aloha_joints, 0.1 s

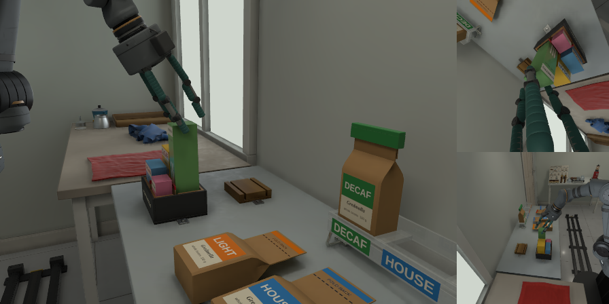R joints -40 78 7 111 15 48 22, 555 -80 997, 49 0 -87, -87 0 -49, 54. Torso joints 674. Base. Camera 365 -765 1113, 38 89 -26, 92 -39 0
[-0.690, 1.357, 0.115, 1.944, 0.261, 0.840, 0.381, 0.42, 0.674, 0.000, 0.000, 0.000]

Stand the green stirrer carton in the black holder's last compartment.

[-0.707, 1.376, 0.155, 1.999, 0.342, 0.744, 0.335, 0.41, 0.674, 0.000, 0.000, 0.000]
